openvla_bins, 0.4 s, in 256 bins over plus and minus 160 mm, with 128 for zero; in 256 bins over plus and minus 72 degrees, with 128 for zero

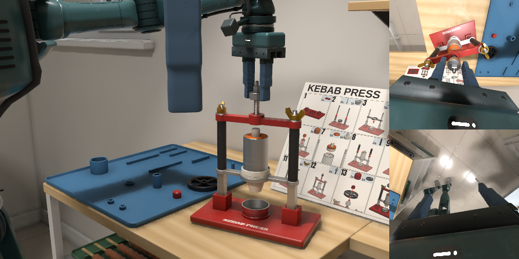R -8 -37 327, 2 97 24, 3 24 -97, 110. L 126 -73 880, 2 97 24, -52 -19 83, 38. Base. Camera 425, -2 -97 -24

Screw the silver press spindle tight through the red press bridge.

128 128 128 128 128 128 255 128 128 128 126 46 108 88 128 128 128
